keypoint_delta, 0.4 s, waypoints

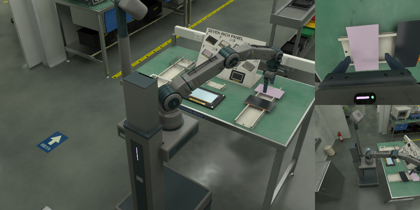R 648 1163 1730, -1 100 -1, -59 -1 -80, 105. Base. Camera 1218, -2 60 80, 100 3 0

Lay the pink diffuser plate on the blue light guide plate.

R507511510501499497501499497 B500500500
